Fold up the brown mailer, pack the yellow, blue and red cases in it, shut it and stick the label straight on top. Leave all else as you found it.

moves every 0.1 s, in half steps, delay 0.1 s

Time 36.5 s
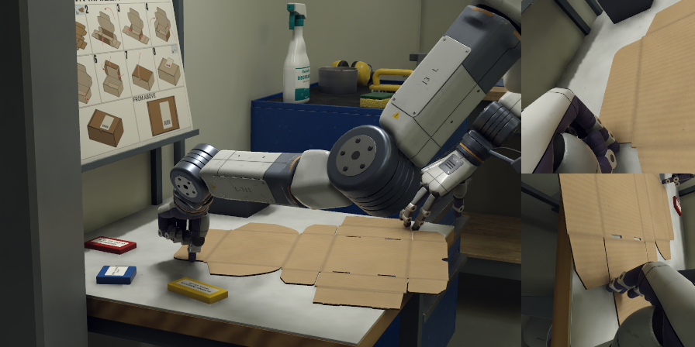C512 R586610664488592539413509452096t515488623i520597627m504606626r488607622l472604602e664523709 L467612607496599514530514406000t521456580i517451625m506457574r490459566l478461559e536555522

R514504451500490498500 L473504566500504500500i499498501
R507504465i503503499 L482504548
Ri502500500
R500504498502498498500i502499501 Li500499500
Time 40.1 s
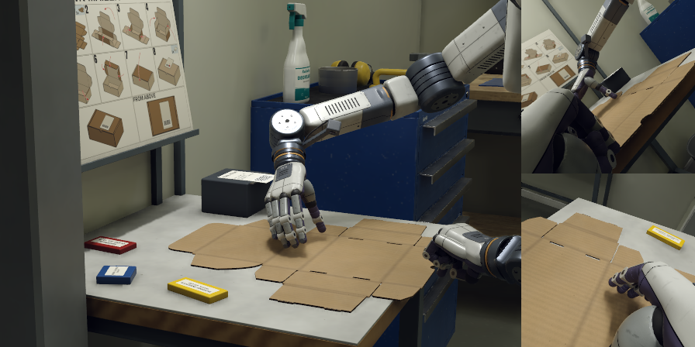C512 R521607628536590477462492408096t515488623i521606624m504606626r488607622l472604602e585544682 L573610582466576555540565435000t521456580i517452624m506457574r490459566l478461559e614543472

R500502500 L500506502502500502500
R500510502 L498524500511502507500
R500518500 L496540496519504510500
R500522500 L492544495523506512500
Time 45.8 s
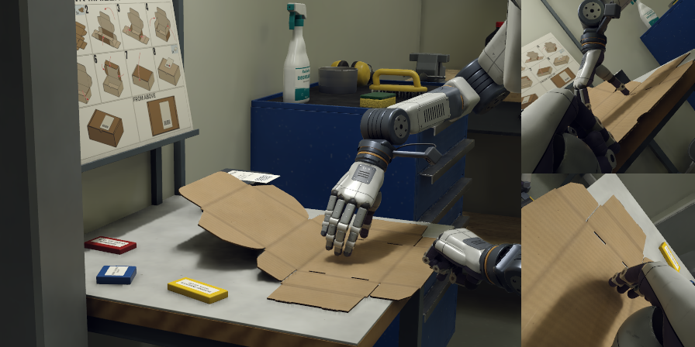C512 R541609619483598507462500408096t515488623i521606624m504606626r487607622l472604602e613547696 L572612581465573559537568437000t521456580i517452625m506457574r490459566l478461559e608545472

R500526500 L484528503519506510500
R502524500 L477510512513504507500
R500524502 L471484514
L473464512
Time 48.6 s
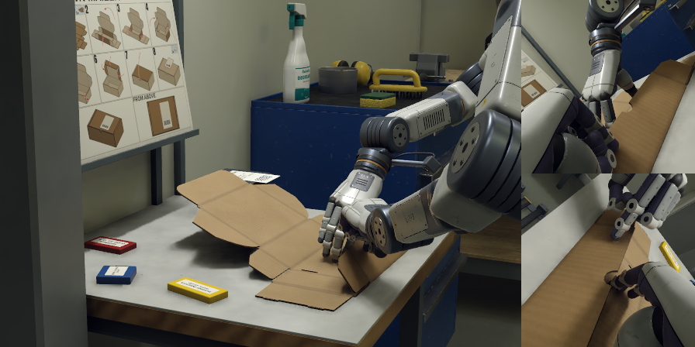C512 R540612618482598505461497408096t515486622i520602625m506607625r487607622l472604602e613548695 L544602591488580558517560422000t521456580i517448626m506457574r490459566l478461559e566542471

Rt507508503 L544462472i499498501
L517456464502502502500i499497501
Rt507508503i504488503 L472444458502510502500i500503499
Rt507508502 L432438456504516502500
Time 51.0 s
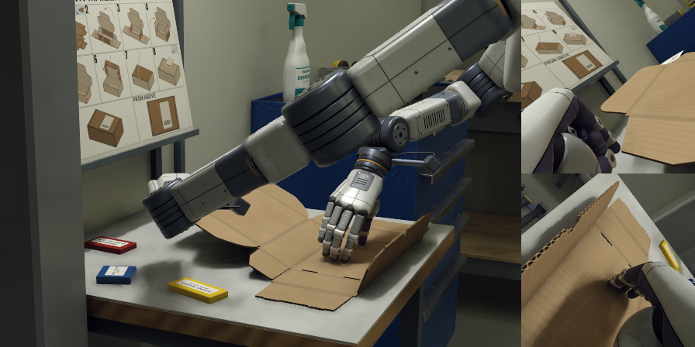C512 R540612618482598505460498408096t516488623i521603625m504606625r487607622l472604602e613548695 L464597610493574567508568427000t521456580i518452625m506457574r490459566l478461559e520537516

R508524503
Rt503504500i502488502
Rt505504501 L498502500
Rt505505501
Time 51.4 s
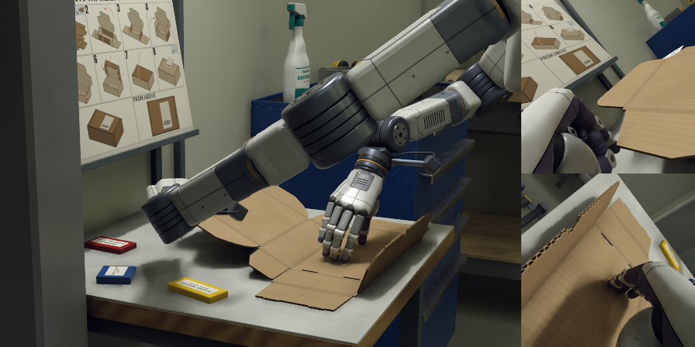C512 R540612618482598505460498408096t515487622i521603625m504606625r487607622l472604602e613548695 L463598610492574567509567426000t521456580i518452625m506457574r490459566l478461559e520538518

Ri502487503
Rt503506502i503489503
L497502514500502500500
Ri503488503 L498500546500508500500
Ri503489502 L504498570500510500500
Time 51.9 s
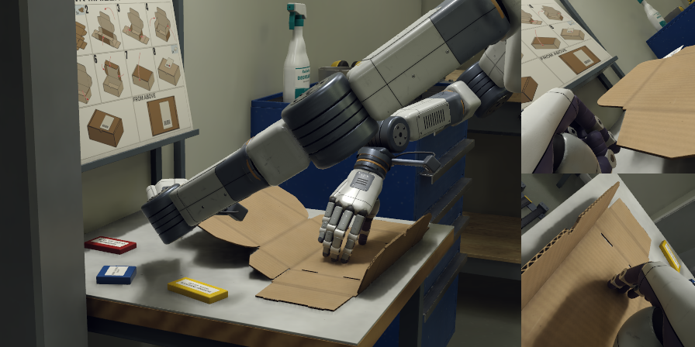C512 R540612618482598505460498408096t515487622i521602625m504606625r487607622l472604602e613548695 L463599611492574567508567426000t521456580i518452625m506457574r490459566l478461559e520538518

L514498573
R506518505504500496500 L520494550500504500500
R502504506504504496500i503488503 L518482525502504500500
R505488516502510496500t500520504i501483502m500488501r501490500l500492504e505490512 L512476505502506500500
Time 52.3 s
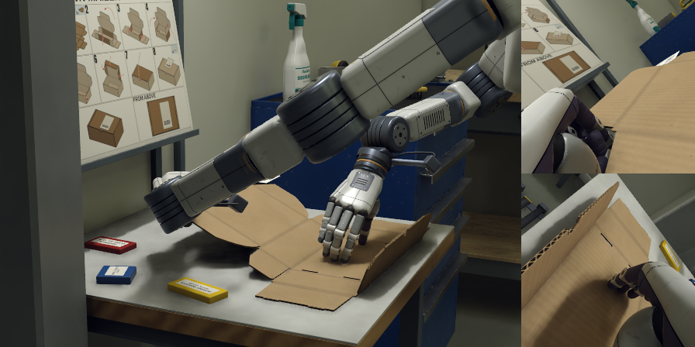C512 R540612618482598505460498408096t516487622i521602625m504606625r487607622l472604602e613548695 L466598623496574567505567426000t521456580i518453624m506457574r490459566l478461559e519538528

R517470539497516492500t498519502i499486500m500487500r501488500l500491505e525476530 L508480499502504500500
R535458561491522489500i498493499m500487501l500492504 L504486500
R553456578485524487500i499503499m500489500r500490499l500492503
R561466583485526487500t500507500i500498500m500496500r500490500l501492503
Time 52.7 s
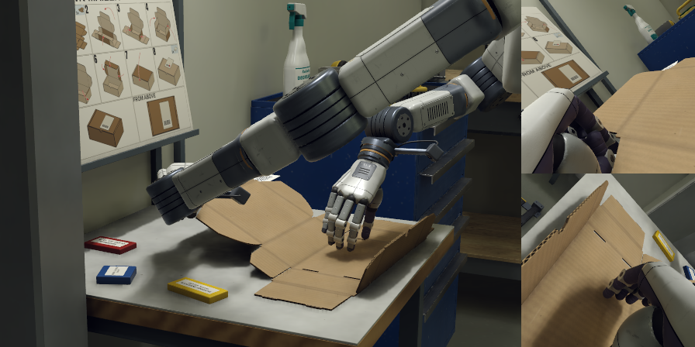C512 R545606626489599503449497414067t516507625i521587626m504593625r488595622l472595607e621542703 L468594624498573568503568427000t521456580i518452624m506457574r490459566l478461559e518537525

R561474583487530487500t499500500i500498500m500497500r500498500l500497501 L500500498500502500500
R555484576491532489500m500497500r500497500l500499500 L500502498
R550498566495536492500t500505500i500499500
R543508561500538496500t501518498i500493500m500494500
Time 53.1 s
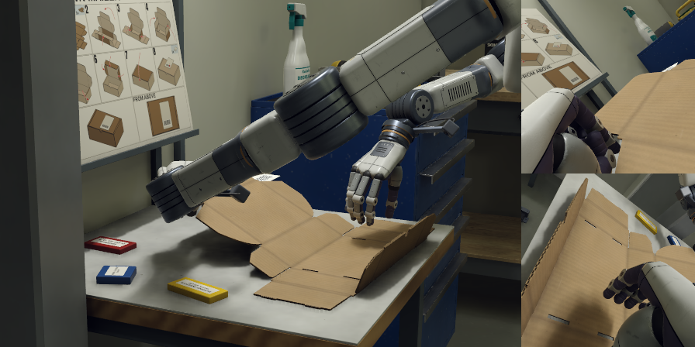C512 R555601640496600497435495424063t515509625i521586626m504588625r488589622l473588610e634534709 L468593624498573568502568427000t521456580i518452624m506457574r490459566l478461559e518537525

R545512556502540496500t500502500i500499500m500499500
R543512559504540496500t500493500l500500499
R543512557504540496500i500504499
R536522549504534496500l500500499
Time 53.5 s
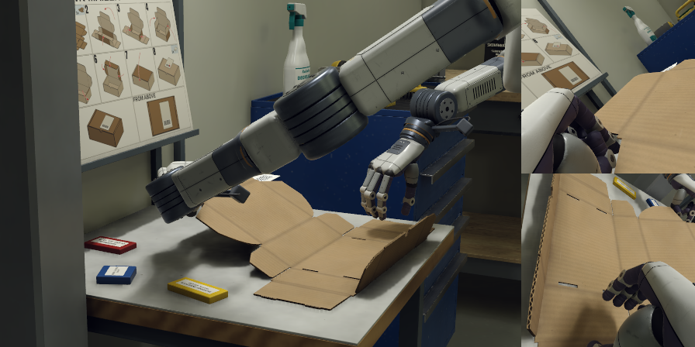C512 R564603652498600498417497444054t515515625i521584626m504584625r488587622l474584611e648528711 L468593624498573568502568427000t521456580i518452625m506457574r490459566l478461559e518537525

R525544532502524498500l498506498
R511558517l498507498
R502556506500504500500
R500540502 L506484498502504500500e493486489
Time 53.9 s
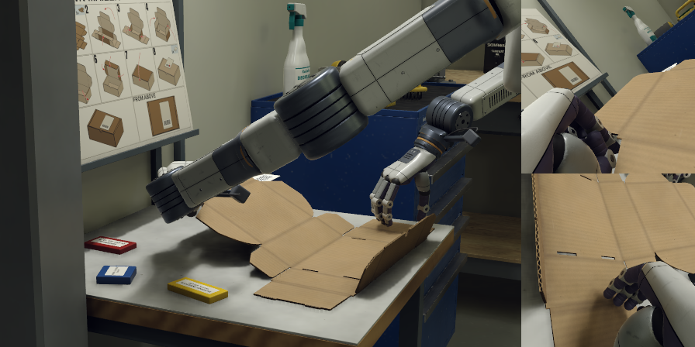C512 R569611659499600499409499459062t515508625i521586625m504585625r488587622l473584611e654529710 L468593624498573568502568427000t521456580i518452625m506457574r490459566l478461559e518537525

R504532502l500500499 L521450492504512500500
L535422485504520500500
Rt500505500m501503501 L546414480504528500500
Ri500500501l499506498 L554418475506532499500
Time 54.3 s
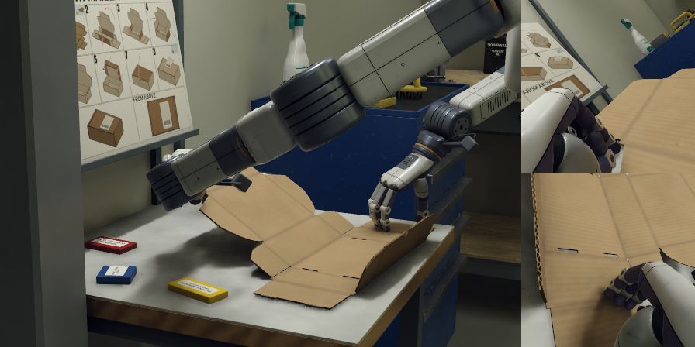C512 R568611658500600500408500460065t515505624i521585625m503583625r488587622l474581611e654529709 L473583621504571570496570429000t521456580i518453624m506457574r490459566l478461559e516529516

Rt500506500m501504501 L560424473506534498500i499499500
Rt500507500 L566432470506534498500
Rm501504501 L572440468506536498500
Rt500507500 L578450469506536498500
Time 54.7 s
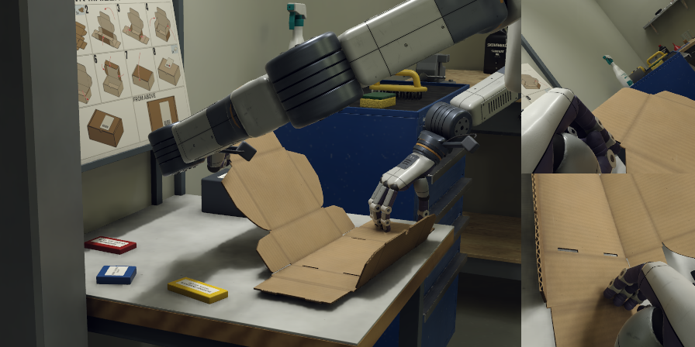C512 R569611658499600500408499460065t515505624i521586625m504585625r488587622l474584611e654529709 L484570616518569570482572433000t521456580i517453624m506457574r490459566l478461559e514524509

Rt500508501 L584462473502532498500
Ri500499500 L592472476498528498500i499497501
Rt501509501 L597480480496524500500
Rt501509501m500504501 L601488484494522502500
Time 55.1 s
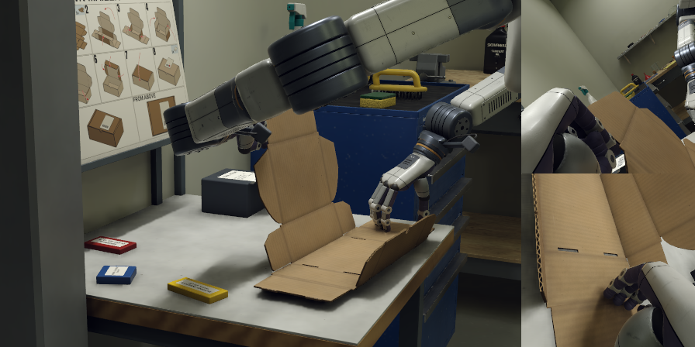C512 R569611658499600499408499460065t515505624i521586625m504585625r488587622l474584611e654529709 L501561609532568566469574440000t521456580i518454624m506457574r490459566l478461559e515519501

Rt501510501i500498501 L600498492494516502500i499497501
Rl500500499 L602508497494510502500
Rt501510501m500503502 L602516497494504502500
Rt501511500 L600524494494498502500e517496468
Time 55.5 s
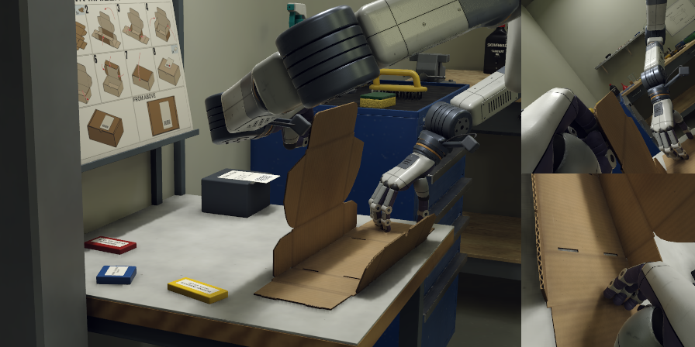C512 R569611658499600500408499460065t515506624i521586626m504586625r488587622l474584611e654529710 L522560606538571560461571441000t521456580i517451625m506457574r490459566l478461559e518516495

Rl498506498 L599532490494492502500
Ri500497499 L593544488492486503500
Rt501512500 L583560487490484505500
L571574490488484505500i500501500
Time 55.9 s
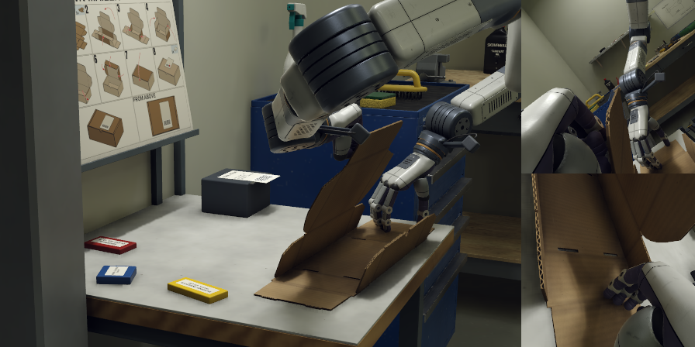C512 R569611658499600500408499460065t515506624i521586626m504586625r488587622l474583611e654529709 L541566604534574558462567436000t521456580i517450625m506457574r490459566l478461559e522516488

Rt501512500i500501500 L561584491488486505500
Rm499502501 L546574494490488503500
Rt501513500i500502500 L524546498494494502500i500501500
hold
